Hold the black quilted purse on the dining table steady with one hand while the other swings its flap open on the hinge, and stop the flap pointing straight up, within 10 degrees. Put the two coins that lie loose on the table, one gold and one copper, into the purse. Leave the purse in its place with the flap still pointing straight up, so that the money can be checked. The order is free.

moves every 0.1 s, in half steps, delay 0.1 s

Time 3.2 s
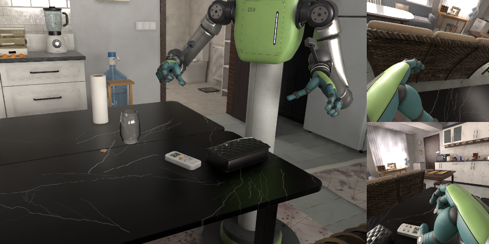C519 R495559543534561428438458434028t516517609i516576608m506543574r490540565l479539559e492563676 L591564488432564464451498587096t515527614i521380615m504379615r487377610l472383593e663579579

R547532479493472521500i500501500 L473536536499496494500
R547532477493472523500t500499498 L475534538499496496500
R547532477493470523500 L476534540497496496500e496504537
R547532479493470523500 L476534542497496494500e512498524
R549532478493472523500 L478534542497496494500e508498525
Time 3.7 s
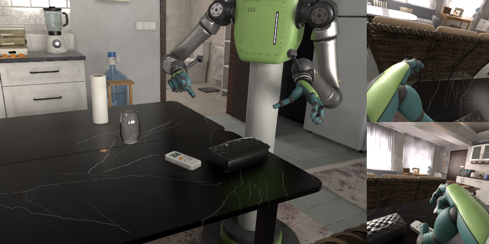C519 R508568537539565434468443425028t516517607i516577608m506543575r490540566l479539560e483557671 L585573498437566460448502585096t515529613i521378614m504377615r487377610l472383593e658582591

R549530478493474523500 L480530541499496496500e504500524
R547530479493472523500 L478532542499496496500e506498515
R547530477495472523500 L477532538497496494500e502498516
R549532476495472523500 L475536538497496494500e498500514
R549532478493472521500 L475534536499498496500e503500504
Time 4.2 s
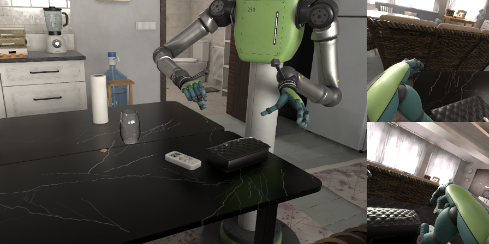C519 R522577531540570441502435424028t516517607i516577608m506543575r490540566l479539560e473548657 L579582509442568455445507583096t515529613i521378614m504377615r487377610l472383593e660581596

R549532478493472523500 L476532530499498496500e504500489
R549530478493472523500 L479530523497496496500e505500481
R548528481495472521500 L483528521497496496500e500500488
R538524484497476519500 L485522519499498496500
R530520487496482515500 L486518516
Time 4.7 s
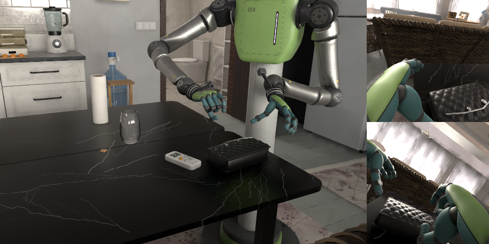C519 R535586526540575447535434433028t516517607i516577608m506543575r490540566l479539560e470539637 L573591517446569452442511581096t515529613i521378614m504377615r487377610l472383592e660581595

R519512491497490509500 L491510509
R510504497 L497506505500500500500
hold
hold
L500502500i500502501r500499500l499500500
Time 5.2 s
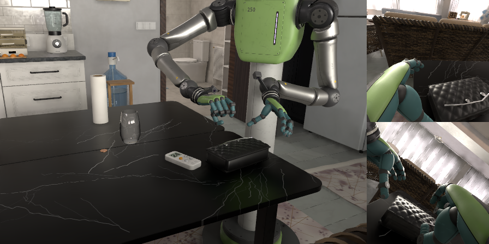C519 R539589524538577449546436438028t516517607i516577608m506543575r490540566l479539560e470536630 L571593520447570452442512580096t515529613i521378614m504377615r487377610l472383592e658582597

L495516497t500498501r500503503l500500501
L489534494t500490505i500506503m500503501
L484546490t500497502i500501501m500500501l500499499e495502483
L482550491t500490504i500505502m500503501e497500470
L482548489t500503499i500499500m500501501e497500466
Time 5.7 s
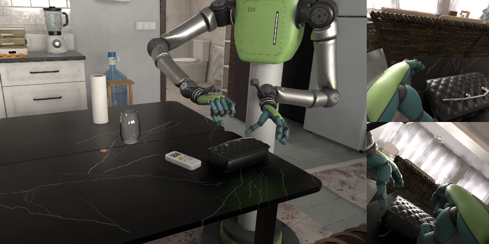C519 R539589524538577449546436438028t516517607i516577608m506543575r490540566l479539560e470536630 L568601518447570452442512580096t515523616i521381616m504378615r487380613l472383593e657582595

L482540489t500497501i500503501m500502501e490502475
L484532488500502498500t500490504i500506503m500504502
L486520490t500503498i500498499m500500501
L491510493
Lt500510496
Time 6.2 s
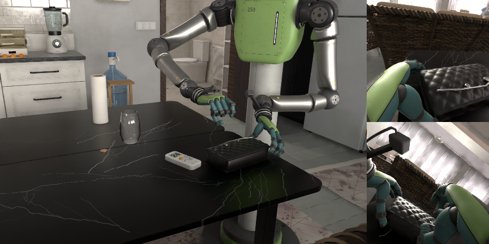C519 R539589524538577449546436438028t516517607i516577608m506543575r490540566l479539560e470536630 L564610515447570452443513581096t515519618i521384617m504381617r487380613l472383592e655582589

Lt500504498
hold
Lt500498501i500502502m500503502r500503502l500502502
Lt500495503i500504503m500505503r500505504l500504504
Li500505504m500505504r500505503l500505504
Li500506504m500505503r500505503l500505504
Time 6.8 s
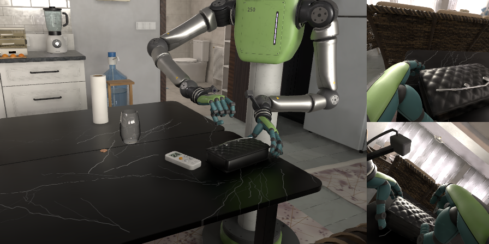C519 R539589524539577449546436438028t516517607i516577608m506543575r490540566l479539560e470536630 L563610515447570452443512581096t515523617i521383618m504384619r487383616l472386595e654582589

Lt500498501i500506504m500505503r500506503l500505503
Li500507504m500506503l500505504
Lt500498501i500502501m500505503r500504503l500505504
Lt500497502m500505503r500504502l500505503
Lm500505501r500505502l501505503
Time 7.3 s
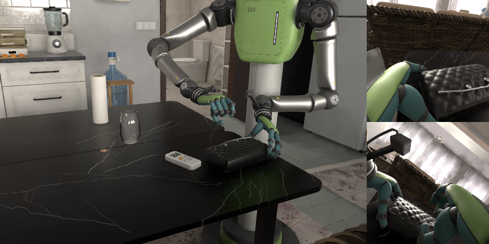C519 R539589524539577449546436438028t516517607i516577608m506543575r490540566l479539560e470536630 L563610515448570452443513581096t515520619i521388622m504391624r488390620l472394601e654582589

Lt500502499m500506501r500506501
Lm500505500l500501501
Lm500506500r500505500
Lm500505500r500505500l500501501
Lm500505500r500505500l500503502
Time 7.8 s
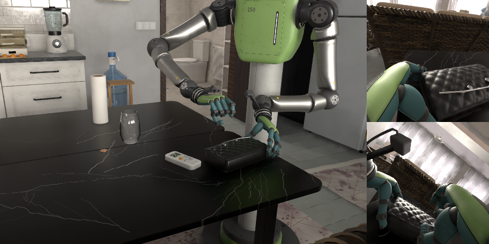C519 R539589524539577449546436438028t516517607i516577608m506543575r490540566l479539560e470536630 L563610515448570452443513581096t515522618i521390622m504400625r488398621l472397603e654582589

Lm500505500r500505500
Lm500505500r500505500l500503502
Lm500505500r500505500l500504502
Lt500492503i500507502m500502500r500501500
Lt500477506i499515505m500505500
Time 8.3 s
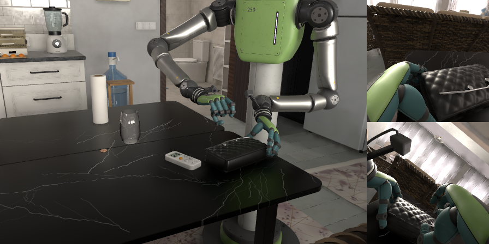C519 R539589524539577449546436438028t516517607i516577608m506543575r490540566l479539560e470536630 L563610515448570452443513581096t515522617i521391623m504405625r488406621l472403606e654582589

Lt500462507i499523506m500510500
Lt500459505i498526505m500513499
Lm500515499
Li498525505
Lm501518499
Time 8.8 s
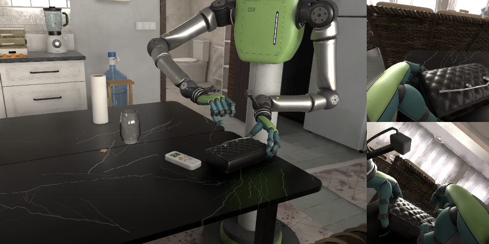C519 R539589524539577449545436438028t516517607i516577608m506543575r490540566l479539560e470536630 L563610516447570452443513581096t516515621i522394624m504403625r488405621l472404607e654582589

L502504498500498500500
Lt498465503i498525505
hold
hold
hold
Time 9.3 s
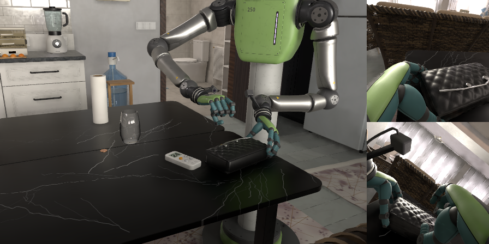C519 R539589524539577449546436438028t516517607i516577608m506543575r490540566l479539560e470536630 L563610515447570452443512581096t517514622i522392623m504402625r488405621l472404607e654582589

Lt497467503i498528506m501521499
hold
hold
R508514497493498495500 Lt496468502
R513530494486496490500
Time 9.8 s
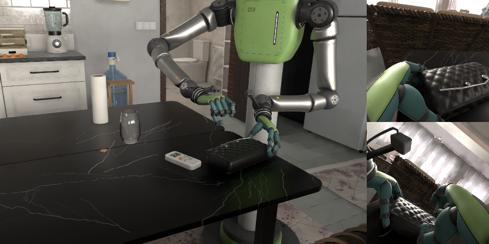C519 R539589524539576448545435439028t516517607i516577608m506543575r490540566l479539560e470536630 L563610515447570452443512581096t517514622i523390623m504400625r488405621l472404607e654582589

R519544493479496485500
R523548490477496481500
R526550488477496481500 Lt495469502
R528544482479496485500
R529532475486498490500
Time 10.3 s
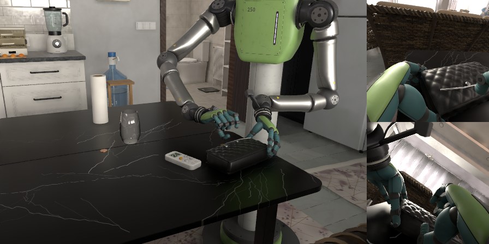C519 R546600521552558437537419455028t516517607i516577608m506543575r490540566l479539560e481552629 L563609515447570452443512581096t517514622i523390622m504400625r488405621l472404607e654582589

R530518471493500495500 Lt494469502i497532507
R524508474
R517502479 Lt494470502i497531507m502522499
R506500489
hold
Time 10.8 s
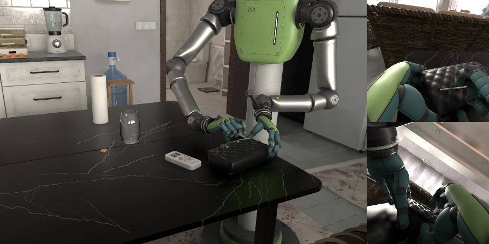C519 R552603515554553435534415459028t516517607i516577608m506543575r490540566l479539560e491557622 L564609515448570452442512581096t517514622i522389622m504400625r488405621l472404607e654582589

hold
R505496495t500499500 Lt493471502i497533507m502523499
R505494493
R505490495
R503486495 Lt492472502
R503482495
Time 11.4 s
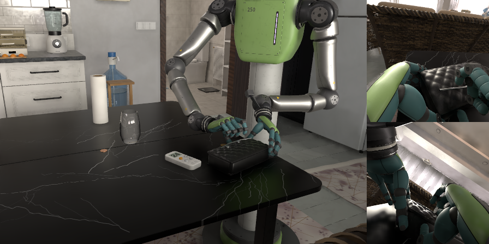C519 R552603514554554435534416459030t516515607i516577608m506543575r490540566l479539560e490557622 L564609515448570451442512580096t517514622i522390622m504400626r488405621l472404607e654582589

R503482495t500502500
R504482497
R504482497
R504482497t500503499 Li498533507
R504478497
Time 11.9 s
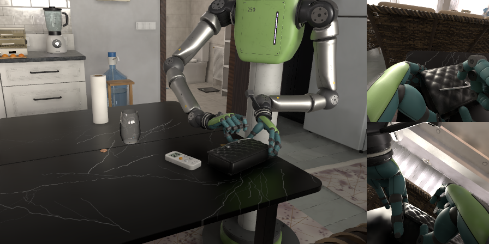C519 R552600514553554435534416458031t516514608i516577608m506543575r490540566l479539560e489556623 L564609515448570451441512580096t517514622i522390622m504400626r488405621l472404607e654582589

R504474497
R503472495t501505497
R504478497t500503498 Li497535507m503523499
R502480498
R502486500
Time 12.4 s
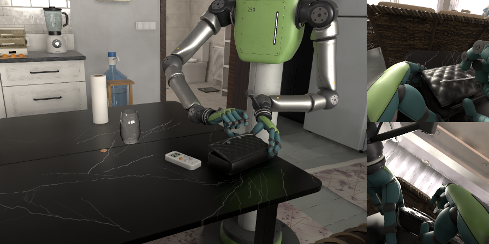C519 R552595514554554435534416459027t516518606i516577608m506543575r490540566l479539560e487555623 L564609515448570451442512580096t516514622i523389622m504400626r488405621l472404607e654582589

hold
Rt500499500
hold
R500498498t500498500
R502486486510500497500 Li497536507
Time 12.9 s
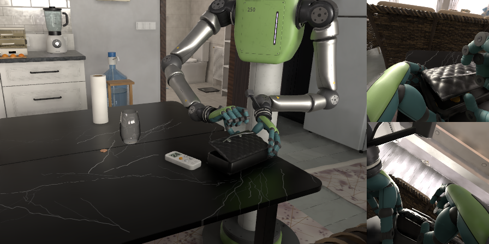C519 R553593514554553435534415459027t516518606i516577608m506543575r490540566l479539560e486554624 L564609515448570452442512581096t516514622i523389622m505400626r488405621l472404607e654582589

R504472471517500493500t500498500
R508466462519500495500
R510466460517500495500
R512466458516498496500 Lt493471502i497537507m502522499
R513470455514498498500
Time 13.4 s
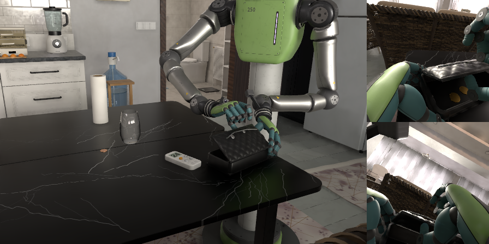C519 R554586507556559442531420448029t516516607i516577608m506543575r490540566l479539560e485548617 L564609515448570452442512580096t516515622i523389622m505400626r488405621l472404607e654582589

R517472455510498500500
R517476455508498501500
R522480456506498499500 Lt494471502i497539507
R524482458506498499500
R521486464t498502499 Lm502520499
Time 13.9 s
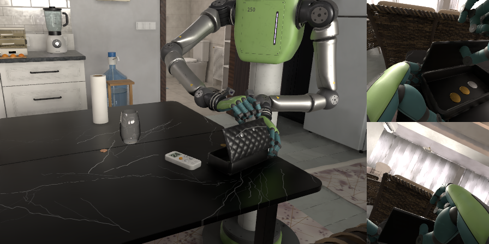C519 R559580496558564449531425441030t517515607i516577608m506543575r490540566l479539560e487539604 L564609515448570452441512580096t517515622i522386621m505401626r488405621l472404607e654582589

R514490474
R508496487500500500500
hold
Rt499502499 Lt491470502i501543509m500519499
hold
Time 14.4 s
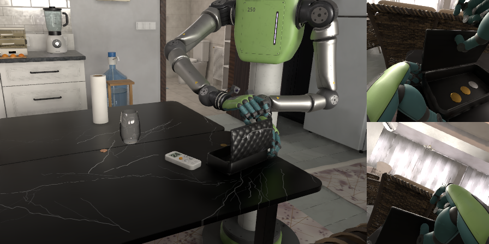C519 R562578491558565451531427440029t516516607i516577608m506543575r490540566l479539560e491536598 L564610515447570452441511580096t518516622i519385620m507401626r488405621l472404607e654582590

L500500500500500500500
hold
hold
R502500500
L500500500500500500500
Li502543509m499520499
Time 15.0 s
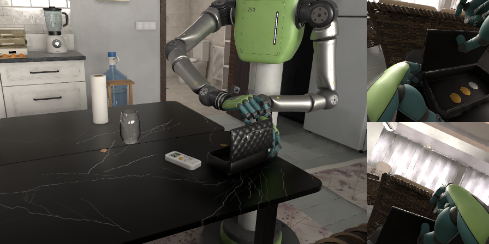C519 R562578491558565451531427440028t515517606i516577608m506543575r490540566l479539560e491536598 L564610515447570452440510580096t516515622i520385620m507401626r488405621l472404607e654582590

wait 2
Rt501500500 Lt495472503i501539509m498518500
Lt497487503i501519507m499509500
R502500500 Lt501500500i500500501m501500500
Lt500501500i500499499m500499500r500499500l500499500
Li500500499m500498500r500498500l500498499
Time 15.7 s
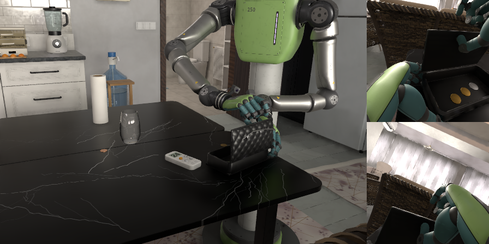C519 R562578490558565451531427440028t516517607i516577608m506543575r490540566l479539560e491536598 L564610514447569451440509579096t516518621i521382619m507400626r488405621l472404607e654582590

R500502500 Lt499500500i500500499m500497500r500497500l500497499
Rt500499500 Lt500499500i500497497m500496500r500496500l500496498
Lt500503498i500497496m499489496r500486498l500492495
Lt499508494i500489488m498485492r500481494l500482488
Lt502512491i500487486m498481488r500480491l499479484
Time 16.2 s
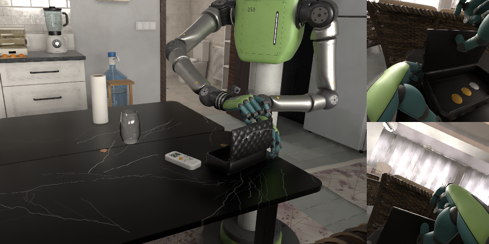C519 R562578490558565451531427440029t516517607i516577608m506543575r490540566l479539560e491536598 L564610515447570452440510580096t516523618i521382618m506392624r488394621l472398603e654582590

Lt500509492i500490490r500483489
Lt500504496i500497499m499491494l499493493
Li500503504m499496497l499497497
Li500504504
R500500498
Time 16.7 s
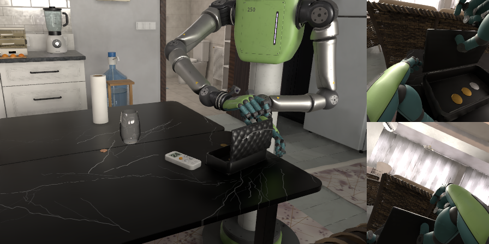C519 R562578490558565451531427440029t516516607i516577608m506543575r490540566l479539560e491536598 L564610515447570452440510580096t516532611i521372609m504375613r488374609l471379588e654582590

hold
R502500498 Li500501501
hold
hold
R498498502t500501500i500499500 L502498502
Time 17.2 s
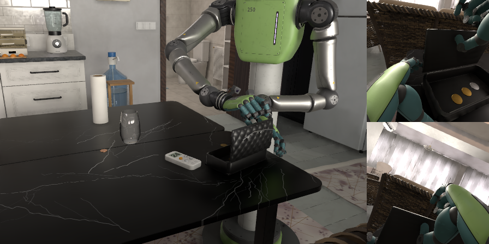C519 R562578490558565451531427440029t516516607i516577608m506543575r490540566l479539560e492536597 L564610515447570452440510580096t515532611i521375611m504374612r488374609l470378587e654582590

R487496518t501505500i501495500 L510490513497504496500
R471494535502502502500 L522480523497504494500
R461496550507506503500t500503499i500497499m500500499r500500499 L529464518
R462500558513512506500t500509497i501492497m500500497r500500498l500500498 L533452503
R472506553520518509500t499500500i500499500m500500499r500501500l501500500 L541450488e539490488
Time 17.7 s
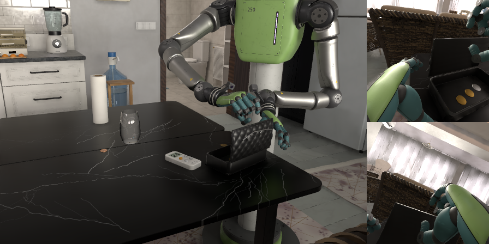C519 R556577498555568451530429436022t517521606i517572607m506543574r490540566l478539560e485536604 L569603518448570452442512581096t515532611i521375611m504374612r488374609l470378587e658582592

R484510543524522511500t500503499i501494499m500500499r500501499l501500499 L545458477
R490514538524524514500t500497502i499503502m500500502r500500501l500500501 L551468466
R490516538522524515500t501498501 L553478466
R490520538523524517500i499504501 L555482463e553478478
R489522536521524517500t500499500 L553484464
